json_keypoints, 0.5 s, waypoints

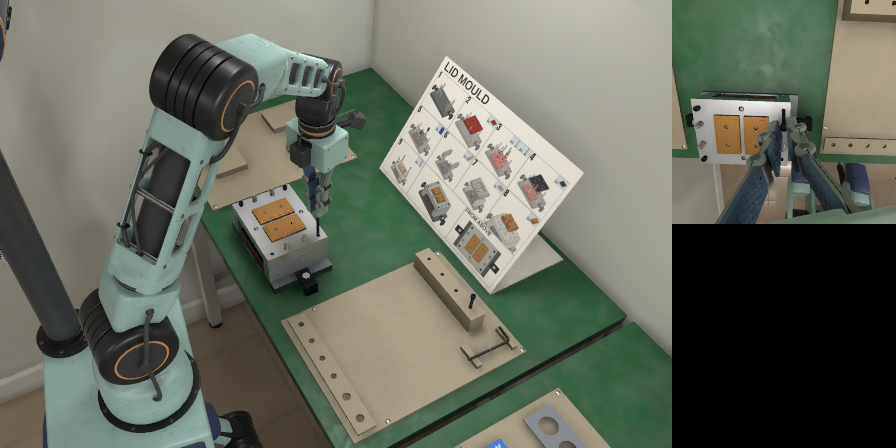R 385 275 168, -1 0 -100, 46 -89 0, 9. Base. Camera 115 -566 1059, 23 64 -73, 94 -33 1
{"arm": {"points": [385.7, 275.7, 288.1, 378.4, 288.1, 168.1, 391.5, 262.6, 168.1]}, "base": [0.0, 0.0, 0.000]}

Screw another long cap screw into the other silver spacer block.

{"arm": {"points": [386.0, 275.8, 275.8, 380.7, 284.3, 155.8, 389.8, 266.5, 155.8]}, "base": [0.0, -0.1, 0.000]}
